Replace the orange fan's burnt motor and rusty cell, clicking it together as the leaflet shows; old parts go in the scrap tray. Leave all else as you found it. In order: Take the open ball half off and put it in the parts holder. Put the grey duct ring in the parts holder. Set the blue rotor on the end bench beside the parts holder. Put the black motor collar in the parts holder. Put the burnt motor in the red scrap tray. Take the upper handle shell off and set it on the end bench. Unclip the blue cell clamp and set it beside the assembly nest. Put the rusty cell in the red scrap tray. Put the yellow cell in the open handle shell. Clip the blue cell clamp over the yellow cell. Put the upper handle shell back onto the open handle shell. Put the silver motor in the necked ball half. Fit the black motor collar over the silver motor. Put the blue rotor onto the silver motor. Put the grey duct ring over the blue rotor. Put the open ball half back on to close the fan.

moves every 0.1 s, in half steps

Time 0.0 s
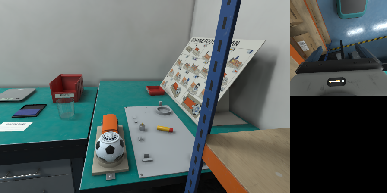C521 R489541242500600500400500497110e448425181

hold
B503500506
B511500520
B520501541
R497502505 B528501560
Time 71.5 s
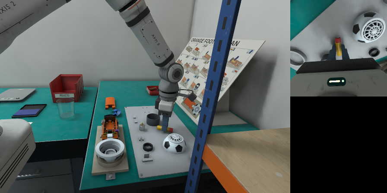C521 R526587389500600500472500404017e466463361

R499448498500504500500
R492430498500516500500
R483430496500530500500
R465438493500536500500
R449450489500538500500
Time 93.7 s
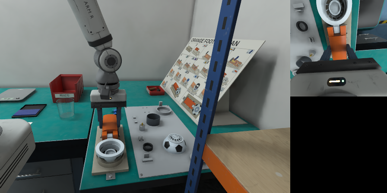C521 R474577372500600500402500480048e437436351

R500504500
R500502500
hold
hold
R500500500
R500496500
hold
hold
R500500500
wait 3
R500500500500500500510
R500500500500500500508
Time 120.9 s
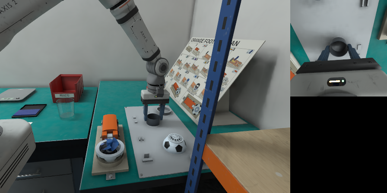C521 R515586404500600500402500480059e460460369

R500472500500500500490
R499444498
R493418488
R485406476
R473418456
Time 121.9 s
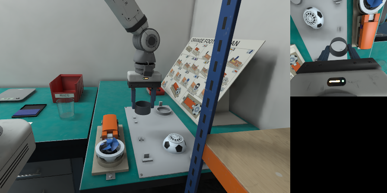C521 R501562381500600500402500480059e441438351

R443500404
R441500405
R442500406
R445504407
R449510414
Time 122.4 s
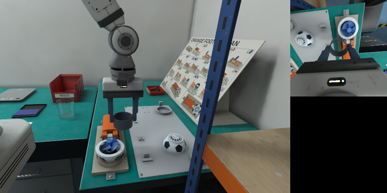C521 R486563356500600501402500480059e431431339

R458516427
R472522454
R487526480
R497518495
hold
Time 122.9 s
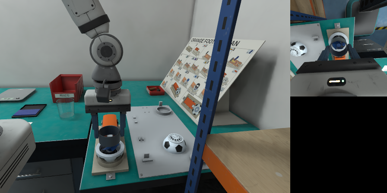C521 R480568345500600500402500480059e431431335

hold
R500500500
R500504500
R500508500
R500510500
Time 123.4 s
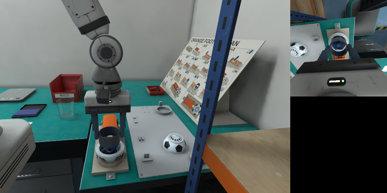C521 R480569345500600500402500480059e432431335

R500510500
R500510500
R501510502
R501510502
R500510500
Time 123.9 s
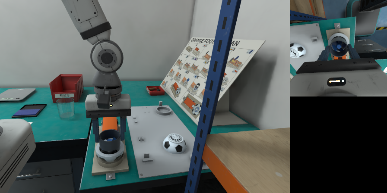C521 R480571345500600500402500480059e434432336

R500510500
R500512500
R500510500
R498510501
R498510501
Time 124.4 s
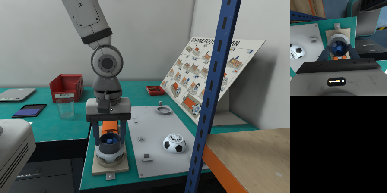C521 R480574345500600500402500480059e437433337

R500512500
R500510500
R500508500
R500506500
hold
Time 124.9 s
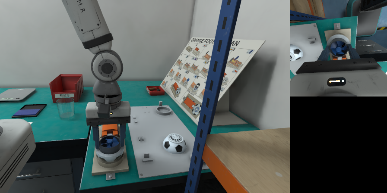C521 R480577345500600500402500480059e439435337

hold
R500500500
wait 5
R500500500500500500510
hold
hold
hold
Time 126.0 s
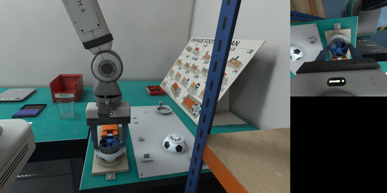C521 R480577345500600500402500480069e439435337

R500486500
R501462502
R516452507
R540460515
R570476525
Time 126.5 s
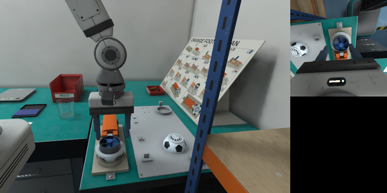C521 R484569347500600500402500480069e434432336

R588490533
R600496537
R604500539
R604500539
R603500538
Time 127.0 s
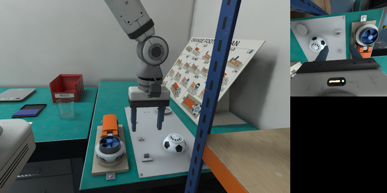C521 R509567356499600500402499480069e448440341

R602504536
R597514536
R580524531
R553534521
R528534511
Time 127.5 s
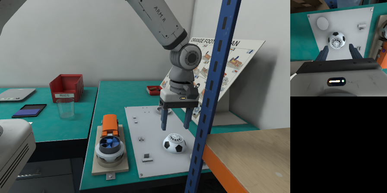C521 R531572365499600500402499480069e463453346

R509524504
R501512502
hold
hold
R499500498
hold
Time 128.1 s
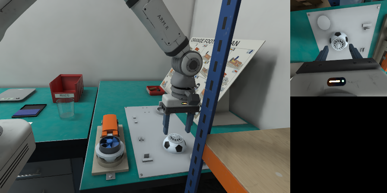C521 R532575365500600500402500480069e465455347

hold
R500504500500498500528
R500508500
R500510500500500500500
R500510500
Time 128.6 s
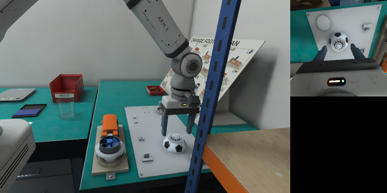C521 R532577365500600500402500479084e465456347

R500510500
R500510500
R500516500
R500524500
R500536500
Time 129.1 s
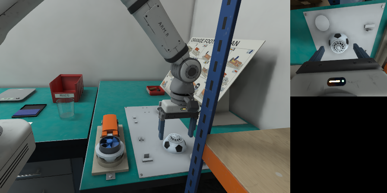C521 R532581365500600500402500480097e467458347

R501542502
R500536500
R500522500
hold
R500502500
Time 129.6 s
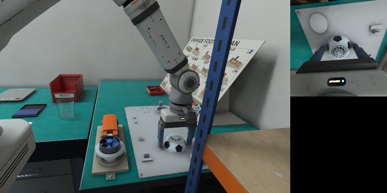C521 R532588365500600500402500480097e470462348

hold
R500500500
R500500500500500500460
R500500500500500500460
R498500501500500500460
R498500501500500500460
R500500500500500500460
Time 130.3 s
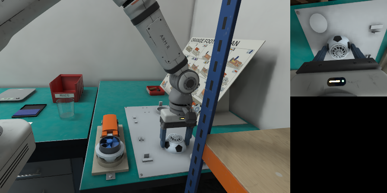C521 R532588365500600500402500480078e470462348

R500500500500500500490
R500496500500500500490
R500474500500500500490
R497448499500500500490
R490418495
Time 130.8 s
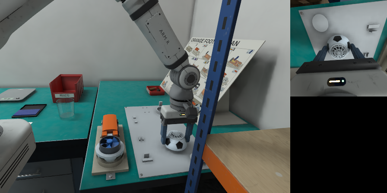C521 R532583365500600500402500480078e468459348

R476406491
R455416483
R432440474
R414468466
R403488464
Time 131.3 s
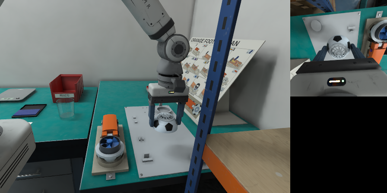C521 R518565360501600500402501480079e452443343

R399498461
R399500461
R399502461
R400504463
R408508465
